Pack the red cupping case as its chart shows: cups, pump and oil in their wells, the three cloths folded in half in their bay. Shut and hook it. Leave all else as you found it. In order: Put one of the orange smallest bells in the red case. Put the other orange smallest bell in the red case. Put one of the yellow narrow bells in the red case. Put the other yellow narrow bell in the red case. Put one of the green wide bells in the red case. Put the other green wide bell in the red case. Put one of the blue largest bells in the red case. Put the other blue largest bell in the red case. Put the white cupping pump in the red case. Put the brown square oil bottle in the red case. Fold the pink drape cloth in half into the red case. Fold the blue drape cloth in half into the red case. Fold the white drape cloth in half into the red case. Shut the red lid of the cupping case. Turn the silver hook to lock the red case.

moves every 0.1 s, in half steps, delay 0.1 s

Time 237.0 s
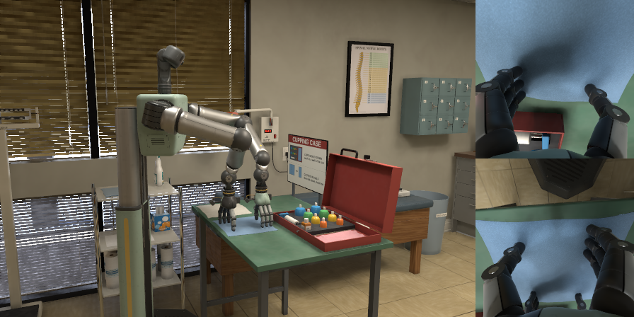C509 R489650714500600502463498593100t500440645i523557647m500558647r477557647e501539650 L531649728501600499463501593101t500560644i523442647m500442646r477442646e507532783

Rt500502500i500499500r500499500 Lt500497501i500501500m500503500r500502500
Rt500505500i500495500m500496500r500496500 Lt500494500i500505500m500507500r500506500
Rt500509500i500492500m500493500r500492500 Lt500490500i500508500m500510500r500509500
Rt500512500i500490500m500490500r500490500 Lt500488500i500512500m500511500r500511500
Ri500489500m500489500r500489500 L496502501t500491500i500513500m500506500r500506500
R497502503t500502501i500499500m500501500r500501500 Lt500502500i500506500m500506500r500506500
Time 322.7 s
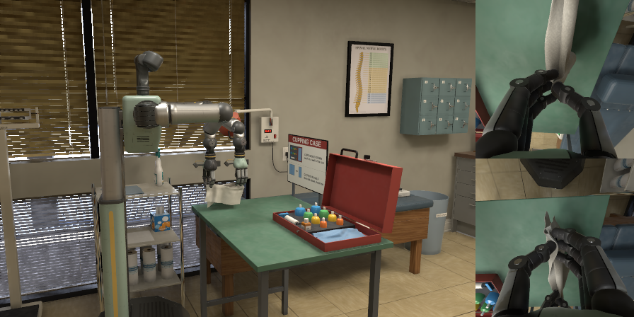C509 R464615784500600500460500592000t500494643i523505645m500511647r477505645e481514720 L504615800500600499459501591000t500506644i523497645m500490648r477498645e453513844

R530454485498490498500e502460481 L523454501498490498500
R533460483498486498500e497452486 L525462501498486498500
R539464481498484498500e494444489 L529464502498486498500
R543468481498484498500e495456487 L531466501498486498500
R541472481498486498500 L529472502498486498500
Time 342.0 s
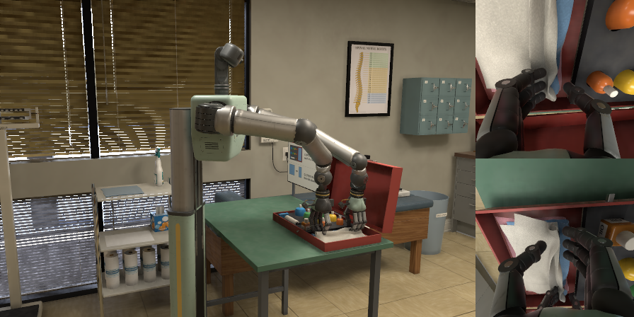C509 R592640665500600500462500592026t500477645i523521647m500521647r477521647e558528613 L632641685494599514462485591028t500523645i523478647m500478646r477478646e581536714

R497486497496500499500 L491472514506500501500
R499486496495500497500 L490468510504500501500
R500490490495500497500 L491462504498500498500
R499494486493502497500 L489456498491500498500
R499496486493500497500 L491448496489500496500
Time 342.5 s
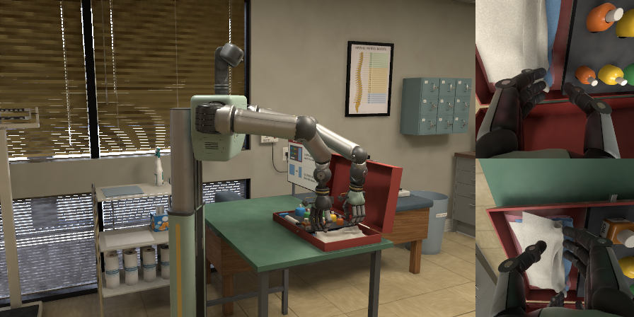C509 R592637663503600495462506592026t500477645i523521647m500521647r477521647e558525613 L630632687494599514462485591028t500523645i523478647m500478646r477478646e584529720

R499498488495500497500 L492446493489500494500e516458548
R499498486496500499500 L492450493489498496500e510454537
R499498486496500499500 L492458491491500498500e505466523
R500498490 L492470493493500497500e505478515
R499498494498500498500 L495482497
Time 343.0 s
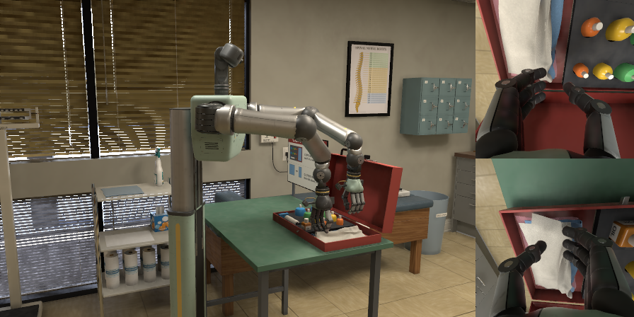C509 R593637660504600491462510592026t500477645i523521647m500521647r477521647e558524613 L629620685498600506462494592028t500523645i523478647m500478646r477478646e587519731

L496492499
hold
R498498500
L498498500
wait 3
R498498500 L496498501
hold
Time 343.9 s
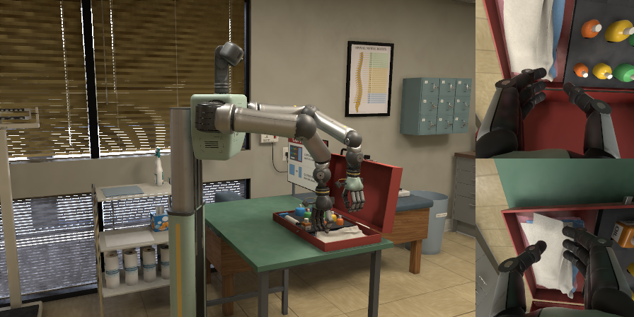C509 R593637660504599490462510592026t500477645i523521647m500521647r477521647e558524613 L629619685498600505462495592028t500523645i523478647m500478646r477478646e587517733

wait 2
R499500494497500497500t500504500i500496500m500495500r500496500
R499502488494500493500t500507500i500494500m500494500r500493500
R501504484494502491500t500505500m500494500r500495500
R500504480494502489500t500506500i500494500m500494500r500494500
R502504479494500489500t500505500i500494500m500495500r500495500
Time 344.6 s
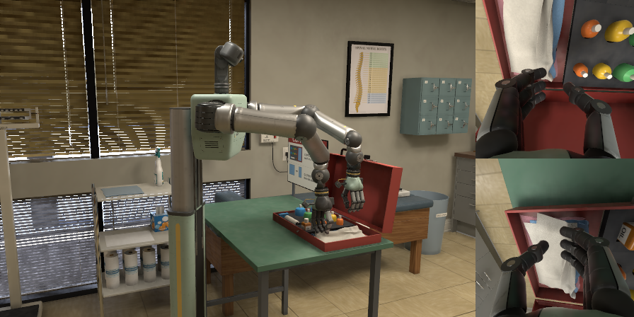C509 R593638657509599487463516592015t500482645i523516647m500515647r477515647e558524613 L629619685498600505462495592028t500523645i523478647m500478646r477478646e587517733

R502504479494500489500t500502499i500498499m500498499r500499499
R502504481494502489500t500505498i500497499m500496499r500497499
R501506484494502491500t500503500m500499500r500498500
R499508488495500495500t500503500i500498500m500498500r500498500
R499508494497500497500t500506498i500496499m500497499r500497499
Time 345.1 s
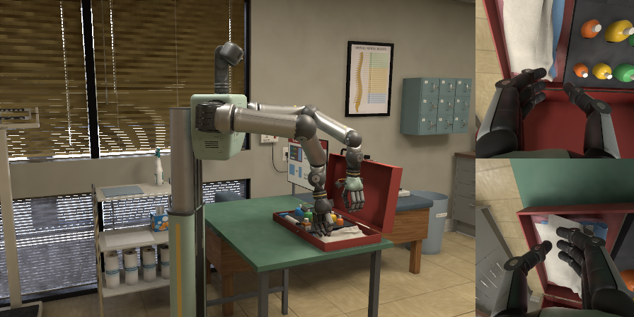C509 R594640652518596481466524591005t500488644i523511646m500510647r477511646e558525612 L629619685498600505462495592028t500523645i523478647m500478646r477478646e587517733

R498508498t500500501i500500501m500501500r500499500
R498510498m500501500
R498512498i500502501r500501501
R498512498t500499500
R498510500
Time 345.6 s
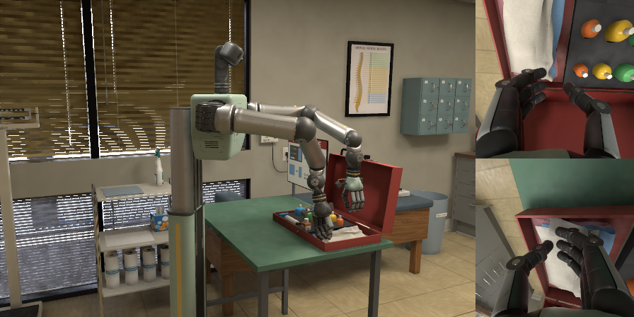C509 R595643651519596480466525590005t500488645i523510647m500510646r477510647e558527613 L629619685498600505462495592028t500523645i523478647m500478646r477478646e587517733

R498510500
hold
hold
hold
hold
R498500498
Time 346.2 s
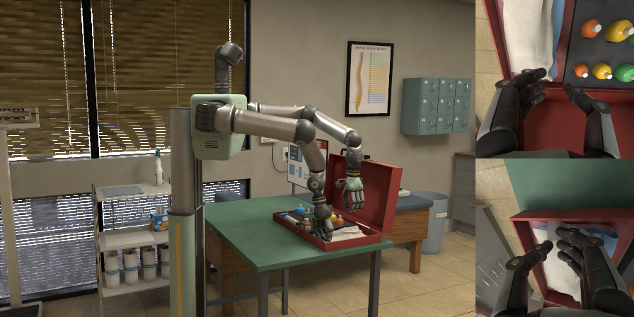C509 R595645651519596480466525590005t500488645i523511647m500510646r477511647e558528613 L629619685498600505462495592028t500523645i523478647m500478646r477478646e587517733

R498502498
R498502498
R498502500
hold
hold
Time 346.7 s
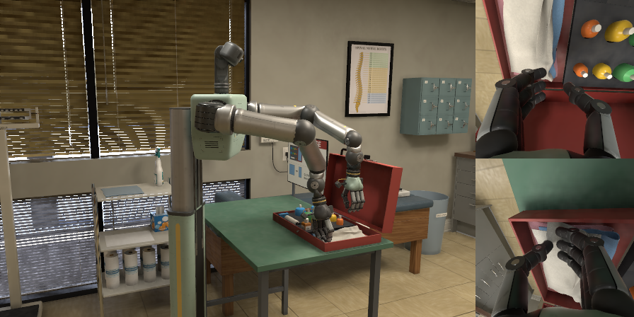C509 R595646651519596480466525590005t500488645i523510647m500510646r477511647e558529614 L629619685498600505462495592028t500523645i523478647m500478646r477478646e587517733

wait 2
R498500498
R500500498
R501500494
R505500493i500501500
R506500490
R506500490i500501500
R505498493
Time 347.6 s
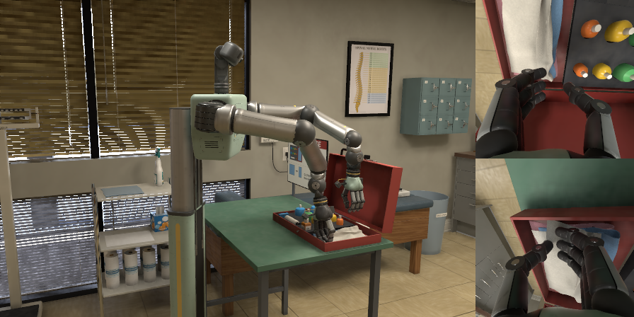C509 R596646650519596480466525590005t500488645i523510646m500510646r477511647e558529613 L629619685498600505462495592028t500523645i523478647m500478646r477478646e587517733

R503498493
R501498496
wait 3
Ri500501501
Rt500498500i500503501m500502500r500501500
R495500503
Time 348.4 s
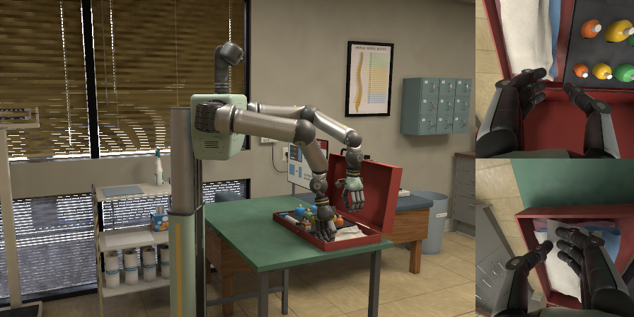C509 R597646649519596480466525590005t500488645i523511646m500511646r477511647e558529612 L629619685498600505462495592028t500523645i523478647m500478646r477478646e587517733

R493500506m500501500
R491500508i500503501r500501500
R491498508
R493494506
R495492503i500504501
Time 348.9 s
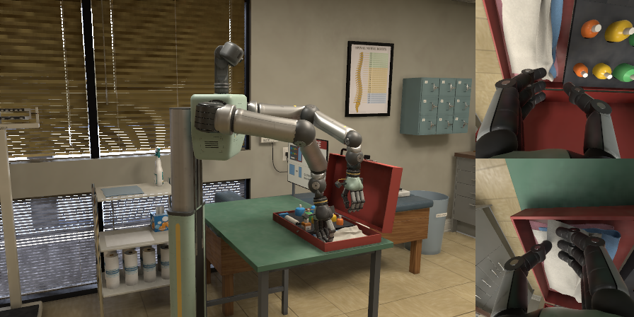C509 R596645651519596480466525590008t500486645i523512647m500512646r477512647e558529613 L629619685498600505462495592028t500523645i523478647m500478646r477478646e587517733

R496490501
R498486498500500502500i500501500
R498480498503500505500i500499500
R498476500506498509500i500498499
R498470500507498513500e503480495
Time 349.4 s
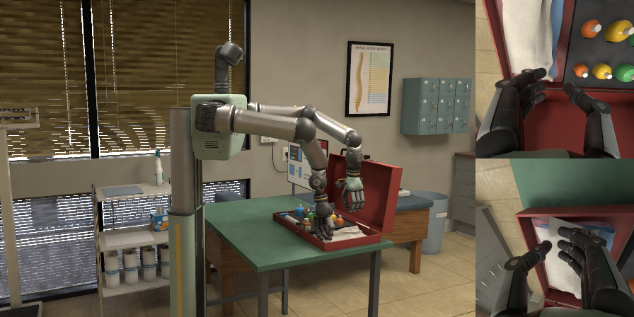C509 R595641651515597482464522591008t500486645i523513647m500512646r477512647e558526611 L629619685498600505462495592028t500523645i523478647m500478646r477478646e587517733

R496464501508500517500
R494458501509500514500
R494452501510500510500
R492444502512500508500
R491440504511500506500
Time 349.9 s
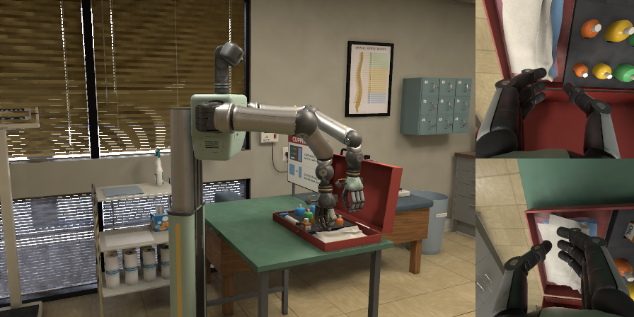C509 R594629652504600492462509592008t500486645i523512646m500512646r477512647e557518605 L629619685498600505462495592028t500523645i523478647m500478646r477478646e587517733

R488446503511500506500
R490452502509500504500
R492464502507500505500
R497476503505500503500
R498488500
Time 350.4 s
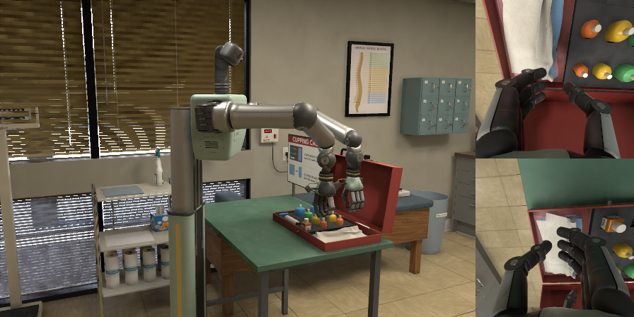C509 R593618653501600499462501592008t500486645i523512646m500512646r477512647e556512599 L629619685498600505462495592028t500523645i523478647m500478646r477478646e587517733

hold
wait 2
B497496501
B490487504
B480476508
B472466512
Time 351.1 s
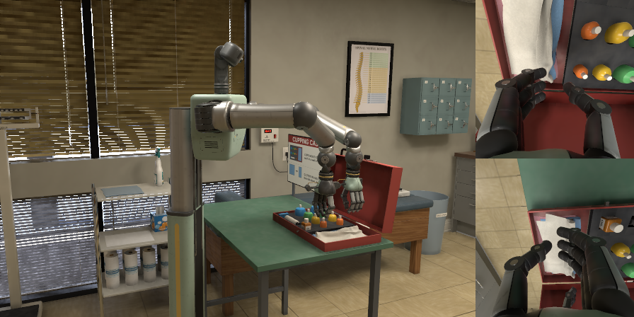C509 R590618652500600499461501592008t500486645i523512646m500512646r477512647e551512595 L626620684497600505461495592028t500523645i523478647m500478646r477478646e581517730

L489492494 B466459514
R491496496 B465457514
B467460513
B473467511
B481477508
